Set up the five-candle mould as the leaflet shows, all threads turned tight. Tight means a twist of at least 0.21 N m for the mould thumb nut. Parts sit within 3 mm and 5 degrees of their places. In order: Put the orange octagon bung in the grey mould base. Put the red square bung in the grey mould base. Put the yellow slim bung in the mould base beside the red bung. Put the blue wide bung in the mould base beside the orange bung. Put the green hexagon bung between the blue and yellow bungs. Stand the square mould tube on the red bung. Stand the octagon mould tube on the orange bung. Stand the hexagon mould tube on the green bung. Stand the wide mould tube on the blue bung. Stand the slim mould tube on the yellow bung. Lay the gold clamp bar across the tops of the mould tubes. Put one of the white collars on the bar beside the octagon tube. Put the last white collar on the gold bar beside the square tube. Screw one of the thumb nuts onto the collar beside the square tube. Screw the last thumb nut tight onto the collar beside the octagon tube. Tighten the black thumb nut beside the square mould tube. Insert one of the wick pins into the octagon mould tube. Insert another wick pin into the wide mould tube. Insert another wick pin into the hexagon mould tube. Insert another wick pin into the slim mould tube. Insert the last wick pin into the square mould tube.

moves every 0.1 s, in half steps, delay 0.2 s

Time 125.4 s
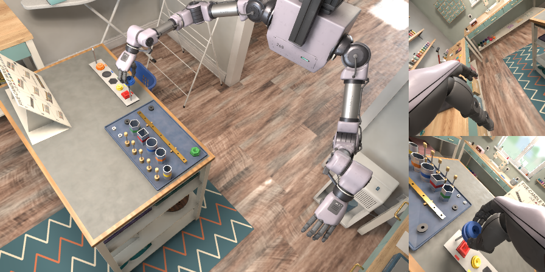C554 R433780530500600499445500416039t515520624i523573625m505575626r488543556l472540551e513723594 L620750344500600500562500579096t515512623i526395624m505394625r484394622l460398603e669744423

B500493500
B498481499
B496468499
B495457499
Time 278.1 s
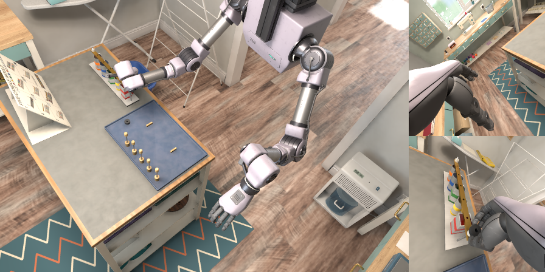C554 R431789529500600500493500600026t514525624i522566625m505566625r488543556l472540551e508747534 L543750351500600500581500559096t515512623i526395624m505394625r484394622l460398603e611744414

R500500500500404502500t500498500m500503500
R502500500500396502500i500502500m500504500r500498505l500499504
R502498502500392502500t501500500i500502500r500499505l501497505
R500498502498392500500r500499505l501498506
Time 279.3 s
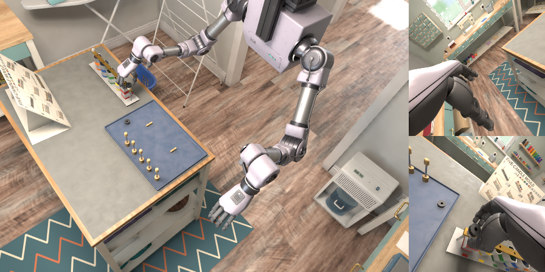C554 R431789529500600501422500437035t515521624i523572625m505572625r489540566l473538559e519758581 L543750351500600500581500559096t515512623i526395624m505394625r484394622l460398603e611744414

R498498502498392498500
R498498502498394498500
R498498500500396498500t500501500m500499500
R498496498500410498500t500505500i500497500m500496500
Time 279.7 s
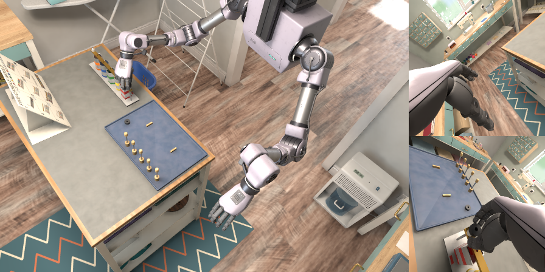C554 R431789529499600501492501400036t515521624i523572625m505572625r489540566l473538559e505748583 L543750351500600500581500559096t515512623i526395624m505394625r484394622l460398603e611744414

R500496498500432498500i499493500m500496500
R502498500500460496500t500504500i500497500m500496500
R502498500t500503500m500496500
Rt500503500i500502500m500496500
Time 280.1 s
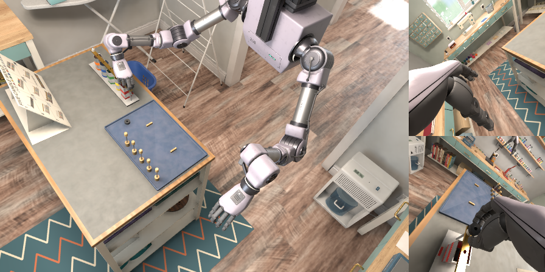C554 R431789529499600499555500417029t515525624i522569625m505569625r489540566l473538559e493739565 L543750351500600500581500559096t515512623i526395624m505394625r484394622l460398603e611744414

R500500500502500500500i500499500m500499499
R500500500t501507498i500496499m500497498r500500498l500500498
Rt501511497i499494499m500495498r500500497
R500500500500506500500t501508498i500496500m500496499r500500497l500500497
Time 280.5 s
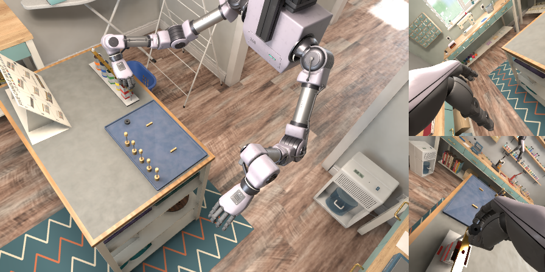C554 R431789529500600499560500420026t515527624i522569625m505567625r489540566l473538559e491737563 L543750351500600500581500559096t515512623i526395624m505394625r484394622l460398603e611744414

R500500500500528500500i500496500m500495499r500500497
R500500502500554500500r500500497l500500498
R502500502500580500500t501509498i500495499m500495499r500500497l500500498
R502500502500598500500t501511497i500494498m500494498r500501497l500500498
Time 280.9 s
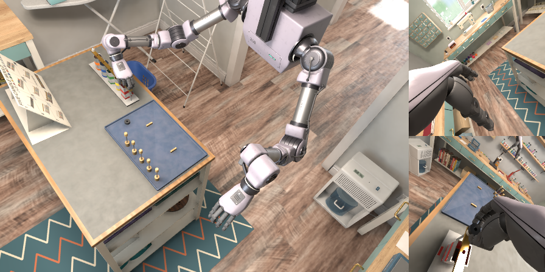C554 R431789529500600500553500415024t515528624i522567625m505566625r489540562l473538556e493739565 L543750351500600500581500559096t515512623i526395624m505394625r484394622l460398603e611744414

R502500500498608500500t501512497i499493498m500493498r500501497l500501498
R502500500498610500500t502512497l500501498
R502500500500610502500r500501498l500501498
R502500498500608502500l500501498
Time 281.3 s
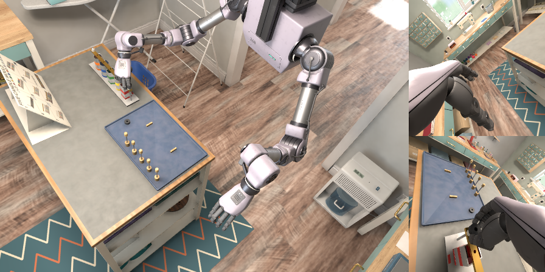C554 R431789529500600501487501401023t514528624i522567625m505566625r488541558l473538554e505748583 L543750351500600500581500559096t515512623i526395624m505394625r484394622l460398603e611744414

R500500498500606502500
R500500498500610502500
R500500498500608500500
R500500498500608500500
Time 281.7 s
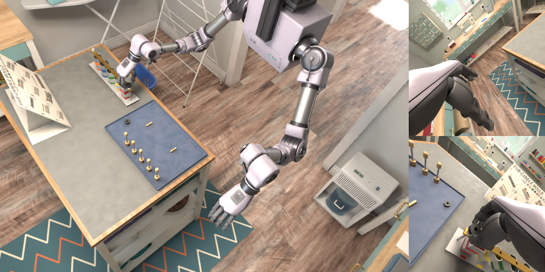C554 R431789529500600500419500442023t514528624i522566625m505566625r488542556l472539551e520759581 L543750351500600500581500559096t515512623i526395624m505394625r484394622l460398603e611744414

R500500498502608500500
R498500498504608500500
R498500498504608500500
R498500498502608500500
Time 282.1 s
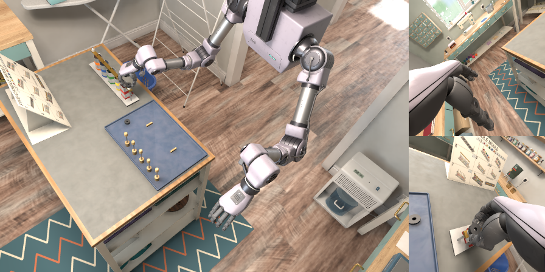C554 R431789529500600498402501519023t514528624i522566625m505565625r488542556l472539551e526763560 L543750351500600500581500559096t515512623i526395624m505394625r484394622l460398603e611744414

R498500498502610500500
R498500498502606498500t502510497i500496499m500496498r500501500l500501500
R498500498502590498500t501504500i500499500m500498500r500501500
R500498498502568498500t501500500i500501500m500500501r500499500l500499500
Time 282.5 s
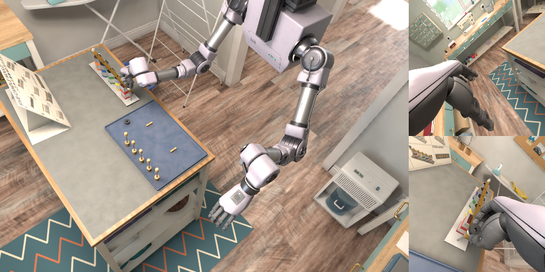C554 R431789528499600499446501584022t514528624i522566625m505565625r488542556l472539551e518756541 L543750351500600500581500559096t515512623i526395624m505394625r484394622l460398603e611744414

R500498500502538498500t501499500m500501500r500499500l500499500
R500500500502506498500i500501500
R502502500500474500500t500499500i500501500m500501499
R502500498500448500500t500497500i500503500m500503500
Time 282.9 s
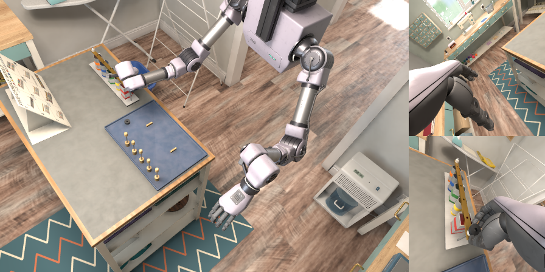C554 R431789528500600500494500600025t514527624i522567625m505567626r488542556l472539551e508746534 L543750351500600500581500559096t515512623i526395624m505394625r484394622l460398603e611744414

R502500500500424500500t500496500i500504500m500504500
R500500500500404500500i500502500
R502502502500394500500i500501500r500499504l500499504
R502500500500392500500t501499500r500498506
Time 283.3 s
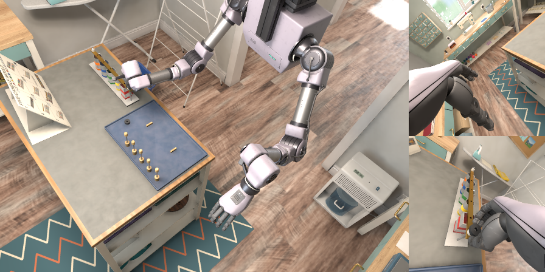C554 R431789528500600500459500591031t514524624i523570625m505570625r488542556l472539551e515754539 L543750351500600500581500559096t515512623i526395624m505394625r484394622l460398603e611744414

R500500502500392502500i500501500r500498506l500498505
R500500502498392502500r500499505l500499504
R500500502498394500500r500500504l500500504
R500498500498392500500
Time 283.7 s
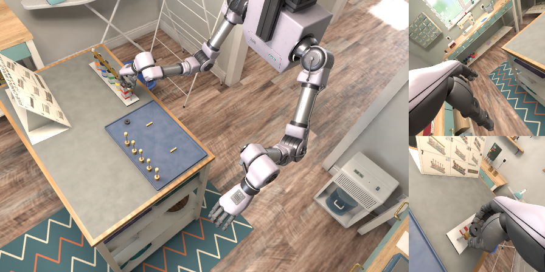C554 R431789528500600501403500524034t515522624i523571625m505572625r489540562l473537556e526763560 L543750351500600500581500559096t515512623i526395624m505394625r484394622l460398603e611744414

R500498500498394500500
R500500502498392498500
R500500502498394498500
R498498502498394498500
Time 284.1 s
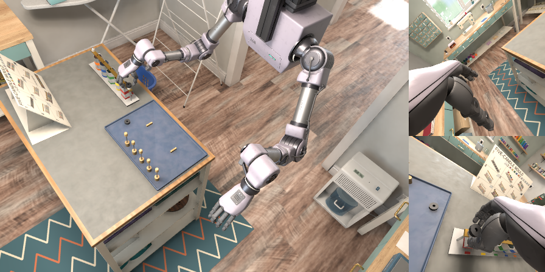C554 R431789528499600501411500454035t515522624i523572625m505572625r489540566l473538559e522761577 L543750351500600500581500559096t515512623i526395624m505394625r484394622l460398603e611744414

R498498502498394498500
R496496502498392498500
R498498502498394498500
R498498500500396498500t500501500i500499500m500498500
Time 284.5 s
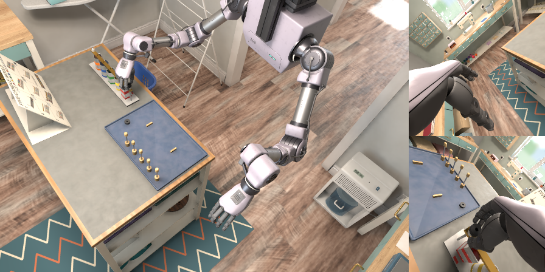C554 R431789529499600501472501404035t515522624i523572625m505572625r489540566l473538559e509751585 L543750351500600500581500559096t515512623i526395624m505394625r484394622l460398603e611744414

R500498498500410498500t500504500i500496500m500495500
R500496498500430498500m500495500
R502498502502460496500t500504500i500496500m500495500
Rt500504500i500496500m500496500
